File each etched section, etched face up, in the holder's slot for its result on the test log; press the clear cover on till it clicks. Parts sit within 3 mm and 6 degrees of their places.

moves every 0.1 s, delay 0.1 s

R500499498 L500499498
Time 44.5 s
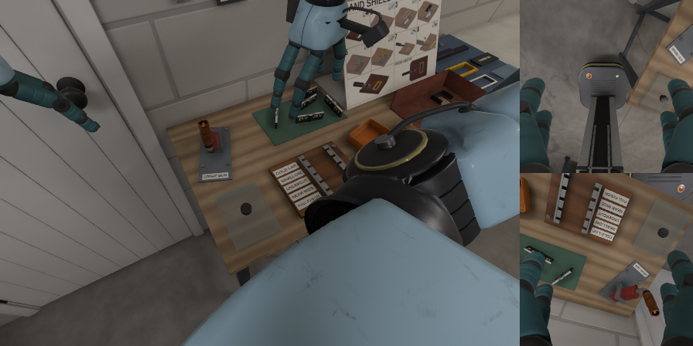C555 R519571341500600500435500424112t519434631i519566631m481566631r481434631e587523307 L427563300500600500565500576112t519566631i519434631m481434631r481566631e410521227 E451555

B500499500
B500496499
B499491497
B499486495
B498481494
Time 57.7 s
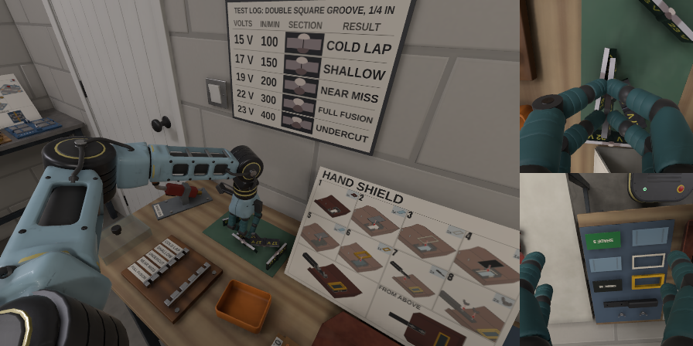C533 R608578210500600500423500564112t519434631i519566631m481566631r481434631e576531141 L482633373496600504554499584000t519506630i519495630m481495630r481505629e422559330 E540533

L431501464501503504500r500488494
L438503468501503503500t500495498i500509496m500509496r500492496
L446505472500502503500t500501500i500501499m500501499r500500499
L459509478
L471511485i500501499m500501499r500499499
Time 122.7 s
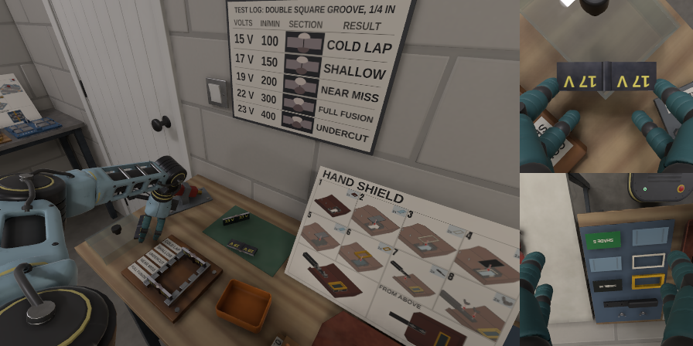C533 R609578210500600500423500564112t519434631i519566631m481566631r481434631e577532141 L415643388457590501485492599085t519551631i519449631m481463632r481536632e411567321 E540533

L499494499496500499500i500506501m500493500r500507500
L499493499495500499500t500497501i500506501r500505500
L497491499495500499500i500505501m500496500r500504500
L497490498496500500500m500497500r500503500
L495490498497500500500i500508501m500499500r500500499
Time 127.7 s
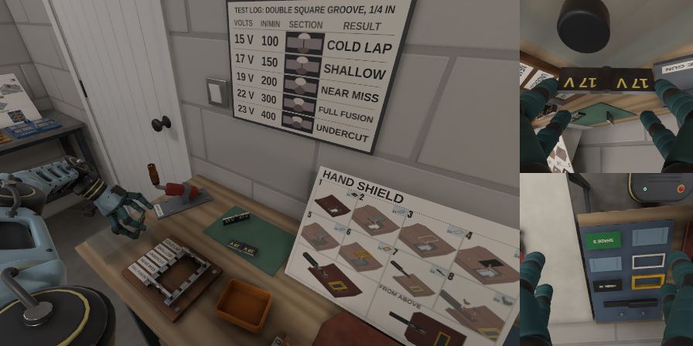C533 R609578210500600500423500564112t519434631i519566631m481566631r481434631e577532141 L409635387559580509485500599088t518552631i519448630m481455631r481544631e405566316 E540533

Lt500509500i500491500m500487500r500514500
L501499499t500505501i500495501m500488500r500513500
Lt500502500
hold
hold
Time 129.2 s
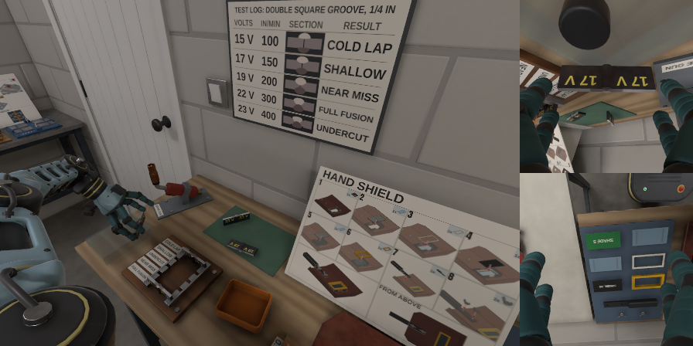C533 R609578210500600500423500564112t519434631i519566631m481566631r481434631e577532141 L410633387558581508485501599102t518559631i519441631m481442632r481558632e404565314 E540533

L503482499497500522500
L503484500496501531500e489491487
L502488501496502536500e495495494
L500492501497508538500
L498496501499514536500
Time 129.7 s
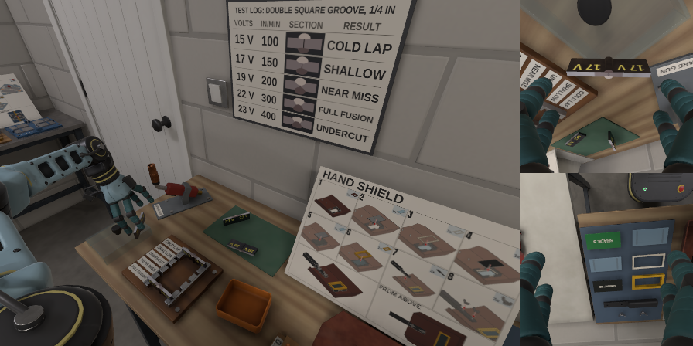C533 R609578210500600500423500564112t519434631i519566631m481566631r481434631e577532141 L410629387523597503487500599102t518559631i519441631m481442632r481558632e401562310 E540533

L498498500499513526500
hold
hold
L500500499
L499500499500501501500
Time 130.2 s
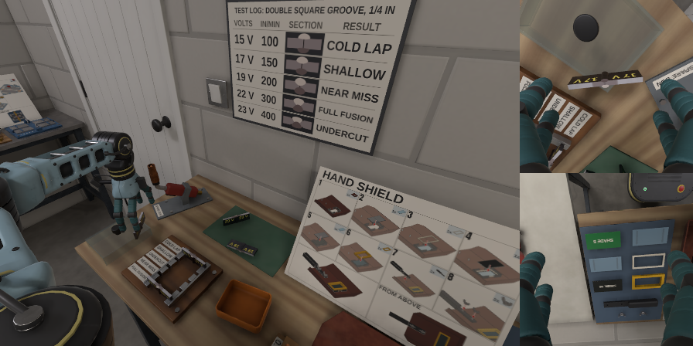C533 R609578210500600500423500564112t519434631i519566631m481566631r481434631e577532141 L408628387501600500499500600102t518559631i519441631m481442632r481558632e402562312 E540533

hold
hold
hold
L500499499500505500500t500487501i500511500m500511500r500490500
L500498498500510500500
L500497498500518500500t500488500i500511499m500510499r500490499
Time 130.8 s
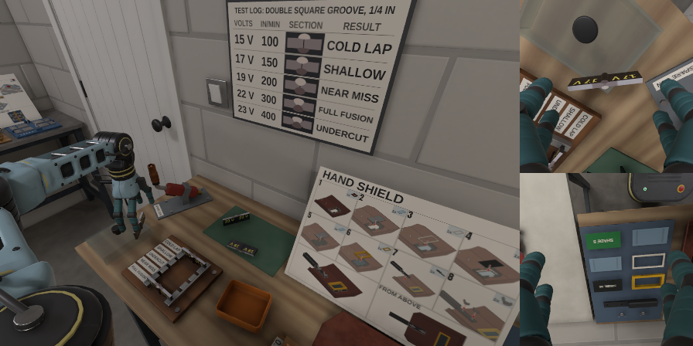C533 R609578210500600500423500564112t519434631i519566631m481566631r481434631e577532141 L408628387500600500501500600091t518552631i519446632m481446632r481554632e402562312 E540533

L499496498500525500500t500490499i500510499m500510499r500490499
L498496499500531500500t500490500i500511500m500511500r500489500
L498496499500534500500t500488500i500512500m500512500r500488500
L498499499500536500500t500488500i500512500m500512500r500488500
L499501498500536500500t500488500i500512500m500512500r500488500
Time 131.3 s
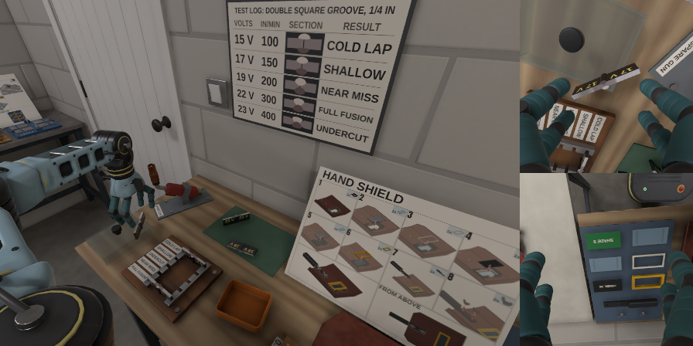C533 R609578210500600500423500564112t519434631i519566631m481566631r481434631e577532141 L408627387500600500537500593057t518535631i519462631m481462631r481538631e402561311 E540533

L499503498500536500500t500488500i500512500m500512500r500488500
L499504498500536500500t500488500i500512500m500512500r500488500
L499504499500536500500t500494500i500512500m500511500r500488500
L499505499500536500500t500496500i500505500m500506500r500494500
L499504499501536500500i500505500m500505500r500495500
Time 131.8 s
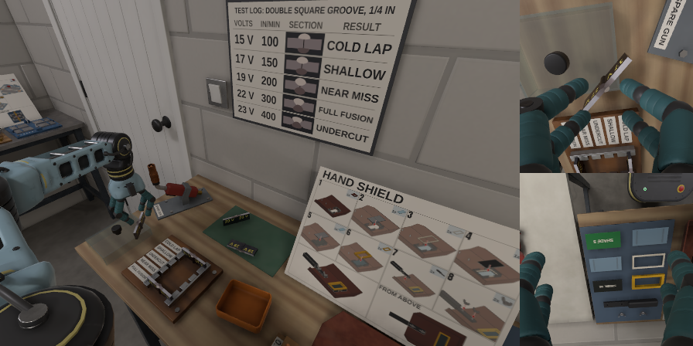C533 R609578210500600500423500564112t519434631i519566631m481566631r481434631e577532141 L407629387500600499577500564024t518519631i519479631m481479631r481521631e402561312 E540533

L499504499501535500500t500495499i500505499m500505499r500495499
L499504499501532500500t500499500i500502500m500502500r500498500
L499503498500528500500i500501500
L499503499500522500500t500502500
L499503499500516500500
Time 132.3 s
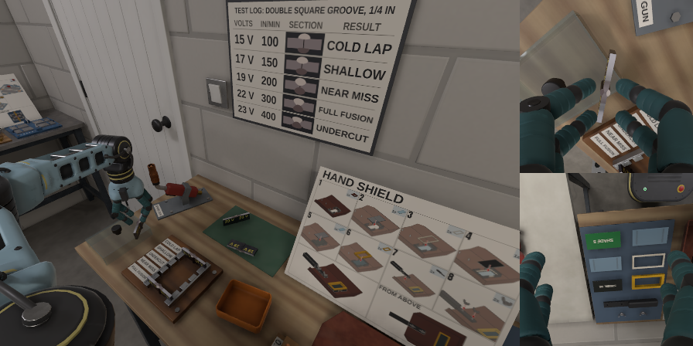C533 R609578210500600500423500564112t519434631i519566631m481566631r481434631e577532141 L407631387500600500597500525019t518517631i519482631m481482631r481518631e402561312 E540533

hold
hold
hold
hold
hold
L500506498t500496500i500505500m500505500r500495500
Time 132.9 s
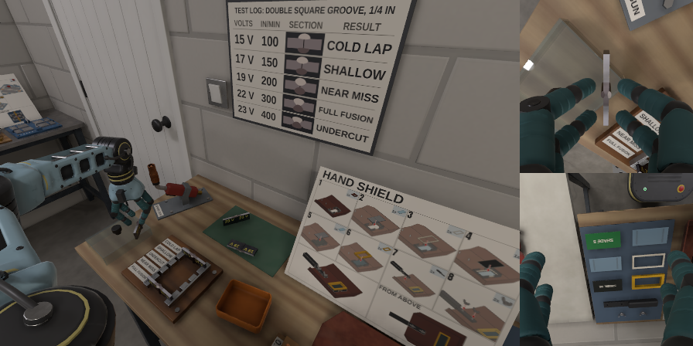C533 R609578210500600500423500564112t519434631i519566631m481566631r481434631e577532141 L407632387500600500599500514020t518518631i519482631m481482631r481518631e402561312 E540533

L500513498
L500516498t500496500i500505500m500505500r500494500
L500514499t500495500i500505500m500505500r500494500
L500509499i500505500m500505500r500494500
L500505499t500495500i500505500m500505500r500494500
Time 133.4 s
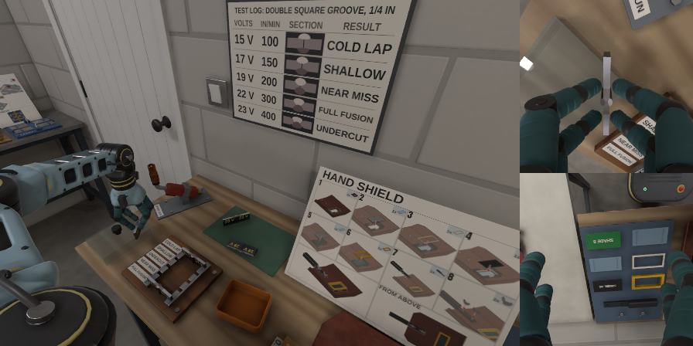C533 R609578210500600500423500564112t519434631i519566631m481566631r481434631e577532141 L407637386500600500599500514006t518511631i519489631m481489631r481510631e403562313 E540533

Lt500495500i500505500m500506500r500499500
Lt500499500i500502499m500502499r500497499
Lt500497498i500508496m500508496r500491496
Lt500493496i500513493m500514493r500485493
Lt500490495i500516492m500517491r500482491
L500499499m500516492
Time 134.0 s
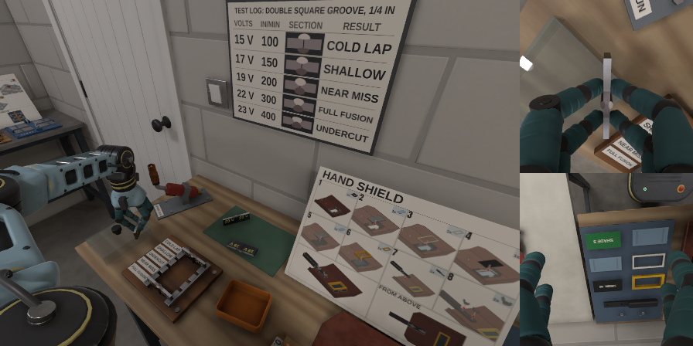C533 R609578210500600500423500564112t519434631i519566631m481566631r481434631e577532141 L407637386500600500599500514001t518509630i519492631m481491631r481509631e403562313 E540533

L501492499
L504485497500499500500
L514477489501494500500e489497487
L526474479502487500500
L542479467503478501500
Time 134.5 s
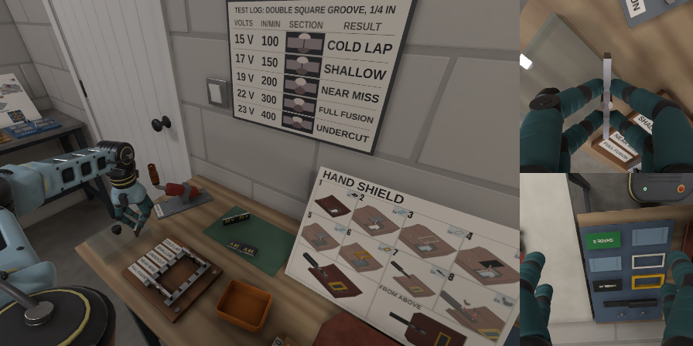C533 R609578210500600500423500564112t519434631i519566631m481566631r481434631e577532141 L410632384500600501598500519001t518509630i519492631m481491631r481509631e400561309 E540533

L553487458504470501500
L562494452504466502500
L565498450503464501500e492495485
L565499450503464501500e496498492
L562502452503465501500e501501501
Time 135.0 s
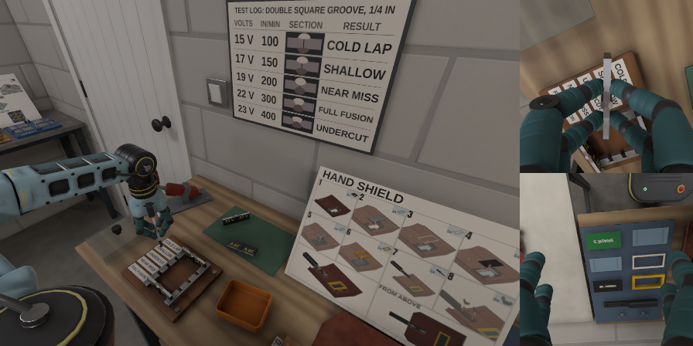C533 R609578210500600500423500564112t519434631i519566631m481566631r481434631e577532141 L432629368495600506581500558001t518509630i519492631m481491631r481509631e395558301 E540533

L554508458502469502500e504503508
L544515466502474502500
L529521476501483501500
L517522486500491500500
L508516492
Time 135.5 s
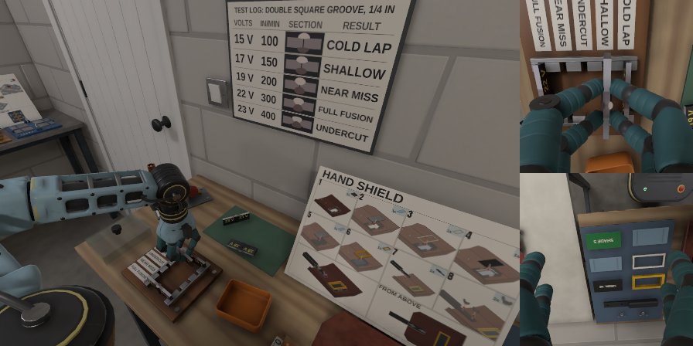C533 R609578210500600500423500564112t519434631i519566631m481566631r481434631e577532141 L448635355491599506558500581001t518509630i519492631m481491631r481509631e397559305 E540533

hold
hold
hold
hold
hold
L500505500500500499500
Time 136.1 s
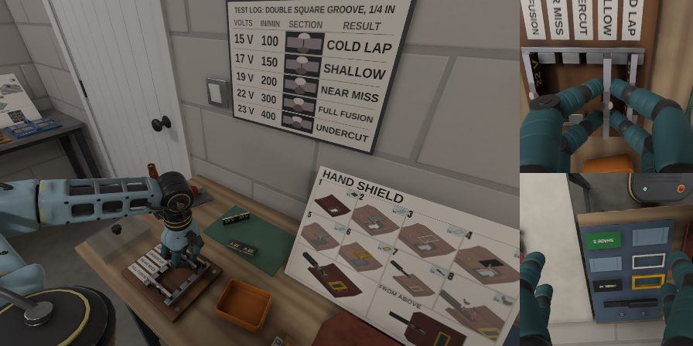C533 R609578210500600500423500564112t519434631i519566631m481566631r481434631e577532141 L449637355491599506558500582001t518509630i519492631m481491631r481509631e398559306 E540533

L500509500499499498500
L501510499
L502508498499500498500
L501506498499500497500
L500506499497500495500
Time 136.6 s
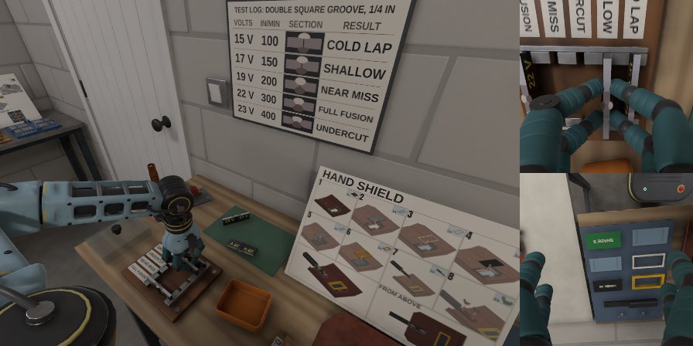C533 R609578210500600500423500564112t519434631i519566631m481566631r481434631e577532141 L450640354494600504557500582001t518509630i519492631m481491631r481509631e398559306 E540533

L498506500496500493500
L498505500495500493500
L498503500496500494500
L499501500
hold
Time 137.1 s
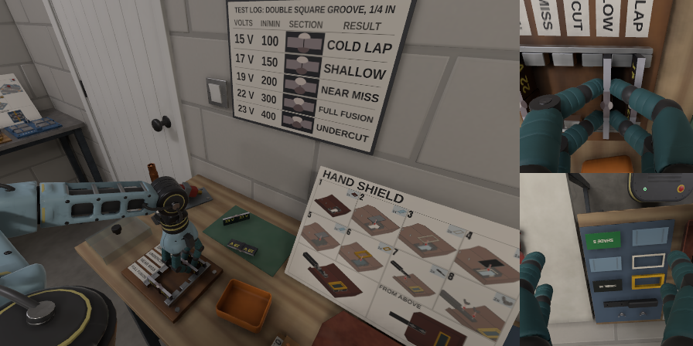C533 R609578210500600500423500564112t519434631i519566631m481566631r481434631e577532141 L449642355502600499557500582001t518509630i519492630m481491631r481509631e398559306 E540533

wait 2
Lt500494497i500511495m500512494r500487494
Lt500498499i500504498m500504498r500495498
L500499499t500501500i500499500m500499500r500501500
L500497499t500503500i500497500m500497500r500503500
L500490499t500505500i500495500m500495500r500505500
L501483500t500508500i500492500m500492499r500509499
L507477503501498501500t500506501m500494500r500507500
L515476506501497502500t500503501r500504500
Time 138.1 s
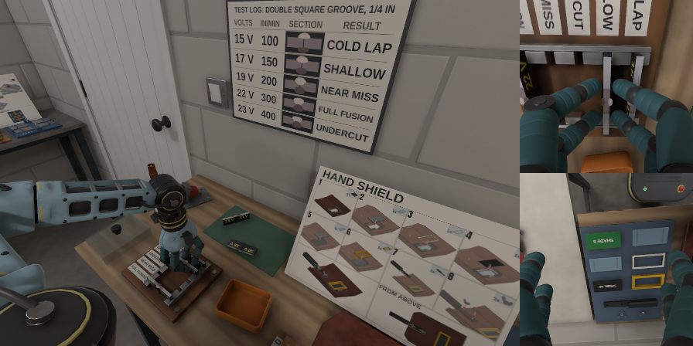C533 R609578210500600500423500564112t519434631i519566631m481566631r481434631e577532141 L450639355502600499557500582015t518516630i519485631m481485631r481516631e397559305 E540533

L520482508501496502500
L520489508501496502500
L514495505
hold
hold
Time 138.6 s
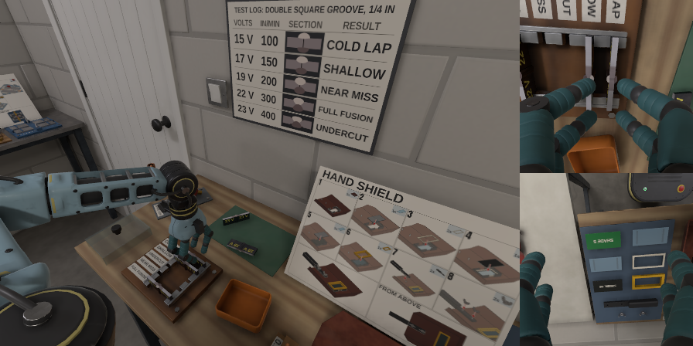C533 R609578210500600500423500564112t519434631i519566631m481566631r481434631e577532141 L456633357499600500553500585020t518518631i519482631m481483631r481518631e400560309 E540533

hold
hold
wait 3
L499500500
hold
hold
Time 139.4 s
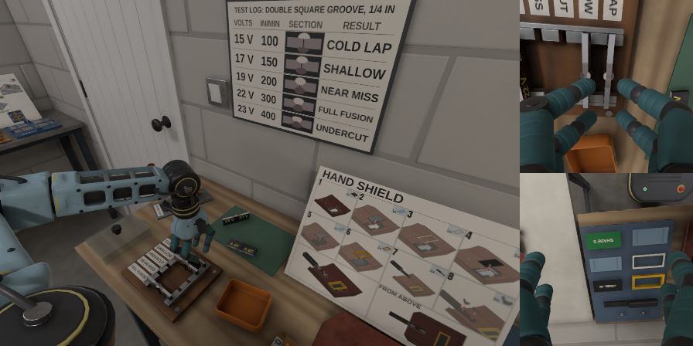C533 R609578210500600500423500564112t519434631i519566631m481566631r481434631e577532141 L456633358500600500553500585020t518518631i519482631m481483631r481518631e400560309 E540533

hold
Lt500501500m500499500
Lt500507502i500493502m500492502r500507502
Lt500523504i500478504m500477504r500523504
Lt500537502i500462502m500462502r500538502
Lt500538498i500460498m500460498r500541498
